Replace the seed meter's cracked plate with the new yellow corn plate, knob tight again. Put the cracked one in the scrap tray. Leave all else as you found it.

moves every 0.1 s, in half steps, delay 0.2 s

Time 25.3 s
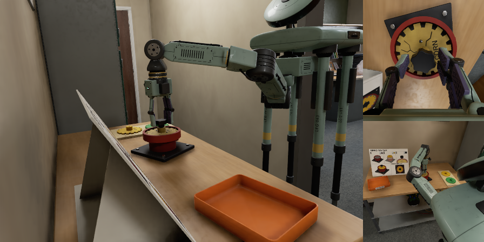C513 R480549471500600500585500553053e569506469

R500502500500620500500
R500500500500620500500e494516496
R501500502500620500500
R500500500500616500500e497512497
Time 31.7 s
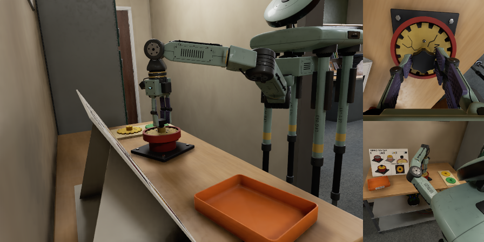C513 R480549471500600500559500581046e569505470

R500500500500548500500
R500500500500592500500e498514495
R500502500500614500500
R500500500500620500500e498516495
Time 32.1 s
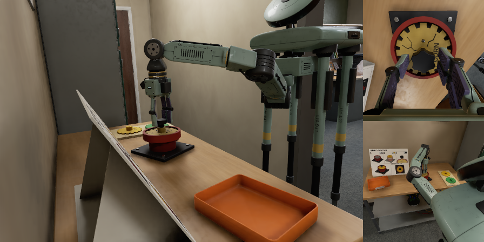C513 R480549471500600500570500572053e569506469

R500500500500620500500
R500500500500618500500e496514495
R500500500500618500500
R500500500500616500500e497514497
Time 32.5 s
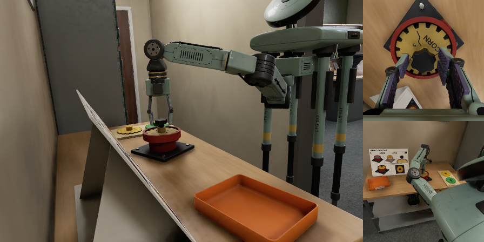C513 R480549471500600500600500495053e568510468

R500500500500618500500
R500502500500618500500e497512497
R500500500500618500500
R500500500500620500500e495512498
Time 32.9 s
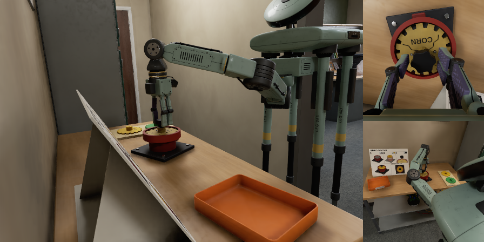C513 R480549471500600500560500420053e567513467

R500500500500620500500
R500500500500618500500e497510499
R500500500500618500500
R500500500500618500500e497506499
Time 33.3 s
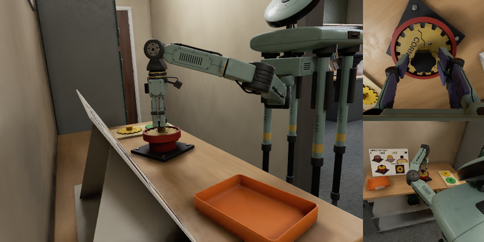C513 R480549471500600500477500403053e566516466

R500502500500618500500e503490501
R500500500498620501500e507486501
R500500500498618501500
R500500500500618500500e497508499
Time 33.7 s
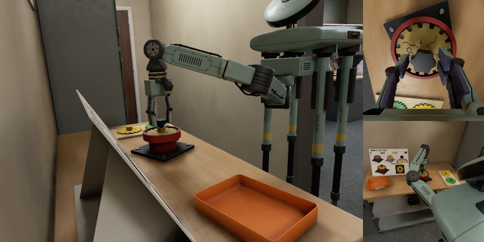C513 R480549471500600500411500455053e566517466

R500500500502618499500
R500498500500618500500e503494501
R500500500500620500500e505486502
R500500500500608500460
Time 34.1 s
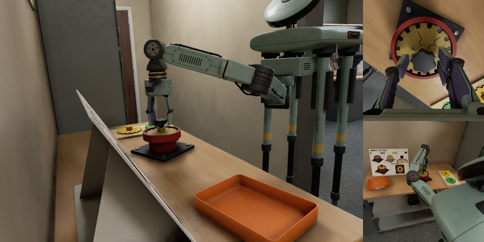C513 R480549471500600500408500538053e565518466

R500500500500568500460
R500502500500526500460
R500500500500504500460
R500500500500500500460
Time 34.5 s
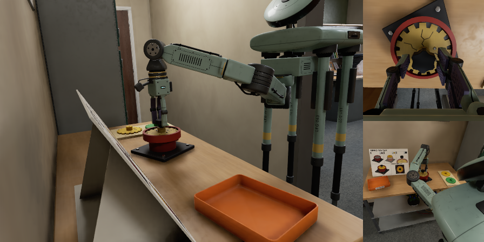C513 R480549471500600500457500590048e565517466

hold
hold
hold
R500500500500492500500e503494501
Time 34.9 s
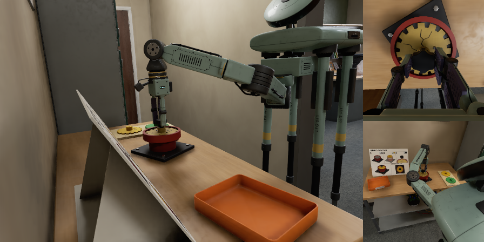C513 R480549471500600500459500591040e565517466

R500500500500452500500e507488501
R500500500500406500500
R500500500500384500500e507488501
R500500500500382500500
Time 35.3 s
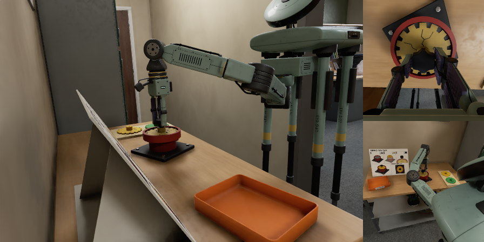C513 R480549471500600500447500585039e566516466

R500500500500382500500e503488503
R500500500500380500500
R500500500500380500500e506482504
R500500500500382500500
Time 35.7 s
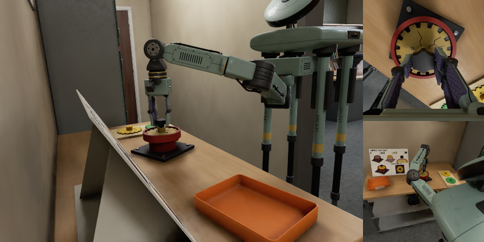C513 R480549471500600500401500516039e567514467

R502500499500382500500e506482504
R502500499500380500500
R502500499499380498500e503480507
R500500500500382500500
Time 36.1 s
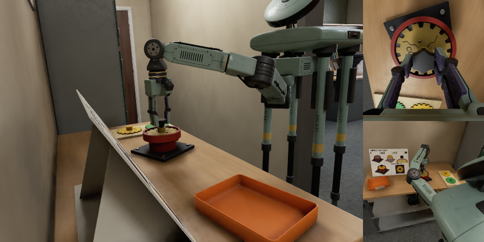C513 R480549471500600500424500434039e568510468

R500500500500382500500e504478509
R502500499499380498500
R502500499500382500500e500498500
R502500499500388500500
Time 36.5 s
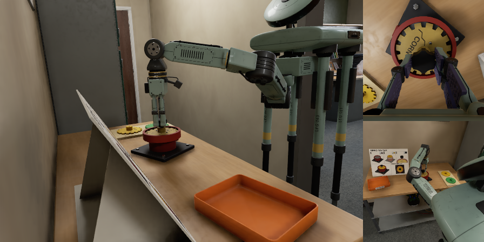C513 R480549471500600500502500400039e569506469

R500500500502432499500
R500500500502474499500
hold
hold
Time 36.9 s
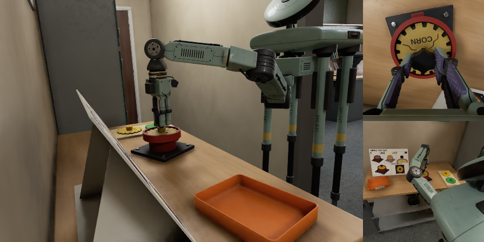C513 R480549471500600500568500427039e569506469

R500500500500452500500
R500500500500404500500e499504498
R500500500502382499500
R500500500502380499500
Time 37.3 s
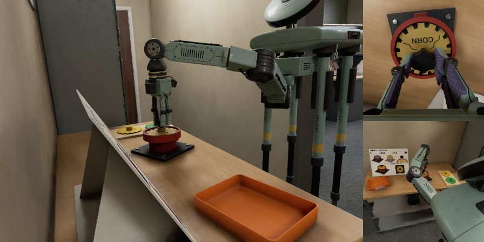C513 R480549471500600500578500438039e569505469

R500500500500382500500e500502500
R500500500500380500500
R500500500500380500500
R500500500500390500500e504480509
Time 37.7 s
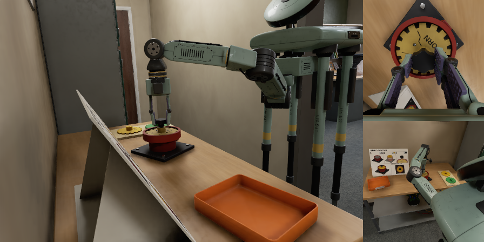C513 R480549471500600500598500519039e569506469

R500500500500428500500
R500500500500472500500
hold
hold
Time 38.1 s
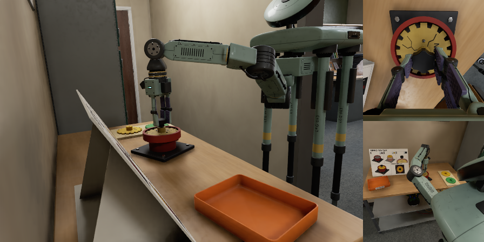C513 R480549471500600500560500580039e569503471

R500500500500500500514
hold
hold
hold
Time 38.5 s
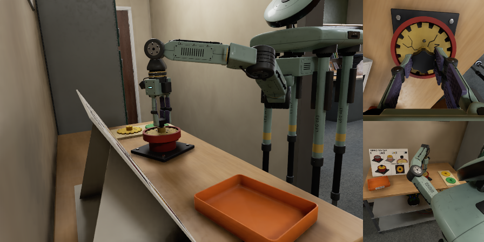C513 R480549471500600500558500581040e569503471

R500500500500510500500
R500500500500550500500
R500500500500592500500e499516492
R500500500500614500500
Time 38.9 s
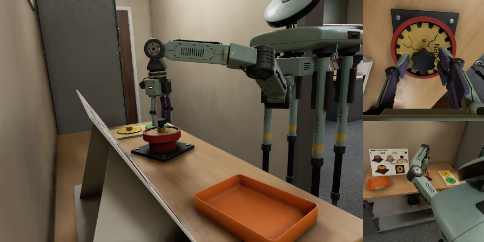C513 R480549471500600500560500580053e569503471

R500500500500618500500e497518493
R500502500500616500500
R500500500500620500500e496514495
R500500500500620500500
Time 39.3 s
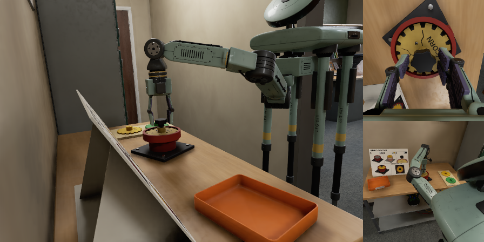C513 R480549471500600500598500518053e569507469

R500500500500618500500e494514496
R500500500500620500500
R500500500500616500500e494514496
R500500500500618500500
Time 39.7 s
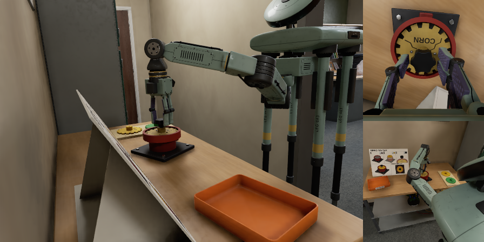C513 R480549471500600500576500435053e568511467

R500500500500620500500e495512498
R500500500500620500500
R500500500498616501500e495510498
R498502501500616500500
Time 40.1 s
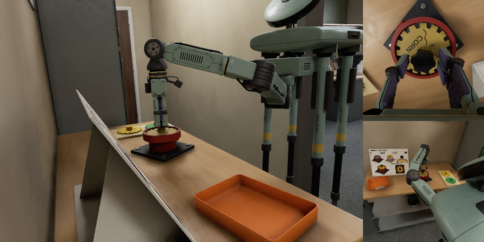C513 R480549471500600500499500400053e567514467

R500500500500620500500e496508500
R500500500500620500500
R502500499498618501500e501506497
R500502500498620501500e504488500
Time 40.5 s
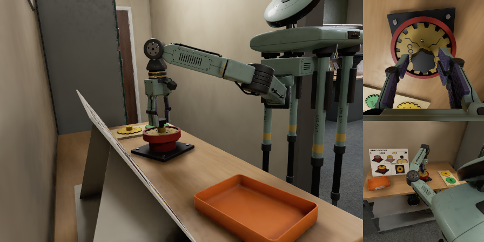C513 R480549471500600501423500437053e566517466

R500500500500618500500e505486502
R500498500500618500500
R500500500500620500500e497510499
R500500500500618500500
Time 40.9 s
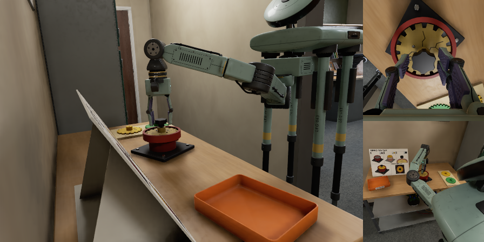C513 R480549471500600500402500517053e566516466

R500500500500612500460e497508499
R500500500500570500460
R500500500500526500460
R500500500500504500460
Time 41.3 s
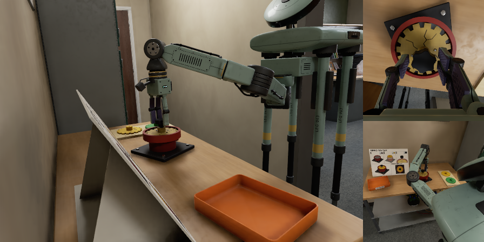C513 R480549471500600500449500586053e565518466

R500500500500500500460
hold
hold
hold
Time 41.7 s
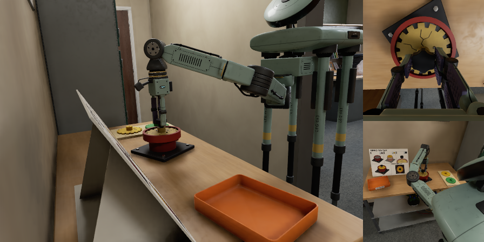C513 R480549471500600500459500591040e565518466

R500500500500492500500
R500500500500452500500
R500500500500406500500e503490501
R500500500500384500500
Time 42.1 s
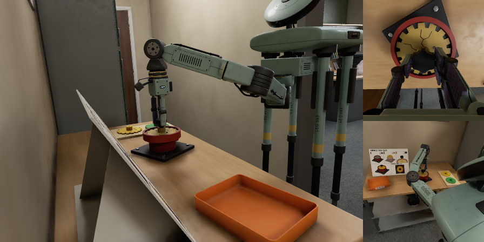C513 R480549471500600500458500591039e565518466

R500500500500382500500e505486502
R500500500500382500500
R500500500500382500500e505488502
R500500500500380500500
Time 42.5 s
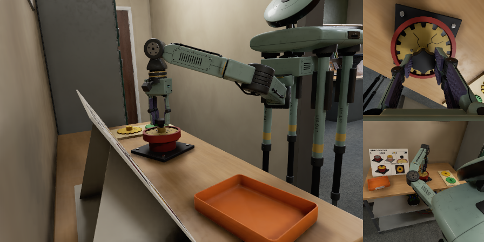C513 R480549471500600500407500536039e566516466

R500500500500382500500e503486503
R500500500500382500500
R502500499500382500500e503486503
R502500499500382500500e504482505
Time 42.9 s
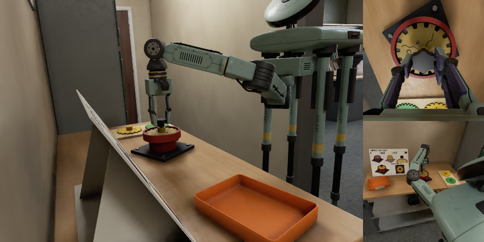C513 R480549471500600500413500452039e567514467

R500500500500380500500
R500500500500382500500e504484505
R500500500500380500500
R502500499500382500500e505480507
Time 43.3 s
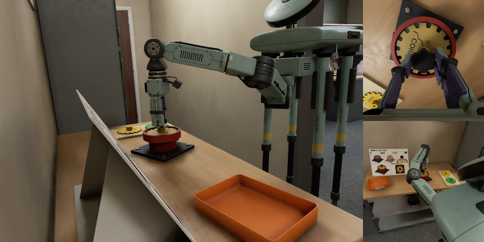C513 R480549471500600500480500402039e568511468

R500500500500382500500
R500500500500380500500e506478508
R500500500500382500500
R500500500500380500500e503498501
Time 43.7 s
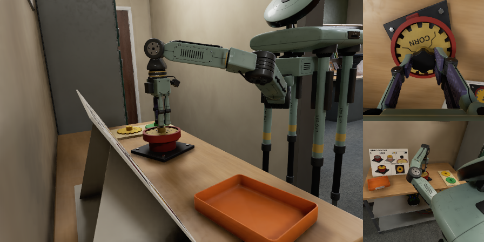C513 R480549471500600500563500422039e568507469

R500500500500378500500
R500500500500382500500
R500500500500384500500e499504498
R500500500500380500500
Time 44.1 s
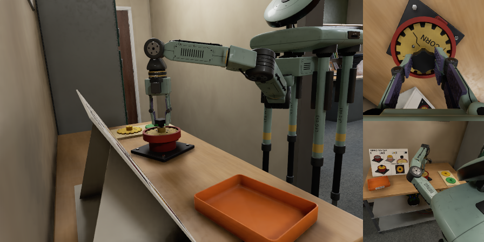C513 R480549471500600500600500499039e569505470

R500500500500388500500e504490505
R500500500500432500500
R500500500500474500500
hold
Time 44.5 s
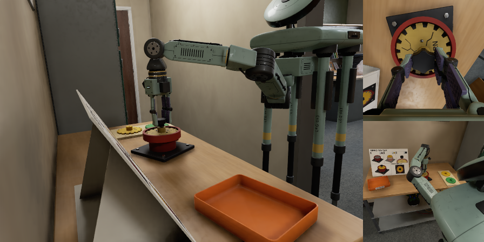C513 R480549471500600500567500574039e569504470

hold
R500500500500500500514
hold
hold
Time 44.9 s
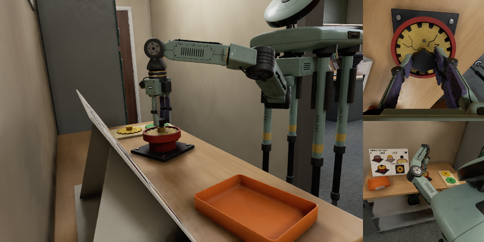C513 R480549471500600500558500581039e569504470

hold
R500500500500508500500
R500500500500548500500
R500500500500592500500e497516493
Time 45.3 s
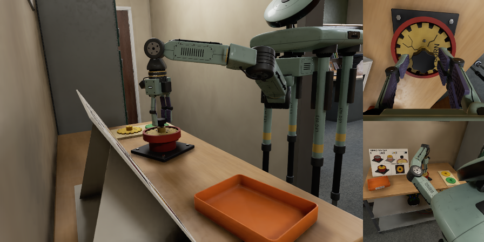C513 R480549471500600500558500582054e569504470

R500500500500616500500
R500500500500618500500e497516493
R500502500500620500500
R500502500500620500500e496514495
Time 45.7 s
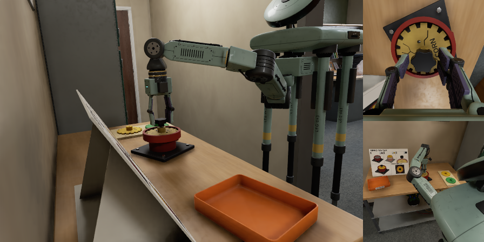C513 R480548471500600500592500539053e568507469

R500500500500618500500
R500498500500618500500e492514497
R500500500500618500500
R500500500500620500500e497512497
